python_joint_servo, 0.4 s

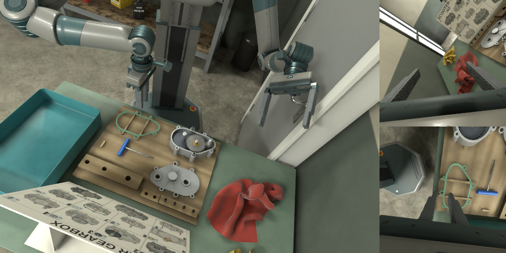R joints 59 38 -81 124 -118 93 15, 454 -145 97, 1 1 -100, 93 -37 1, 30. L joints 8 27 4 128 38 -63 132, 643 288 268, 88 -32 -36, -48 -55 -68, 128. Torso joints 814. Base. Camera 1041 -103 757, -58 17 -79, 4 98 18
right.servo_j([1.023, 0.666, -1.421, 2.164, -2.051, 1.627, 0.259])
right.gripper.move(0.030)
left.servo_j([0.135, 0.468, 0.065, 2.233, 0.662, -1.105, 2.297])
left.gripper.move(0.128)
torso.move(0.814)
base.move(0.000, 0.000, 0.000)

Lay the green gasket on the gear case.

right.servo_j([1.008, 0.669, -1.438, 2.147, -2.066, 1.619, 0.234])
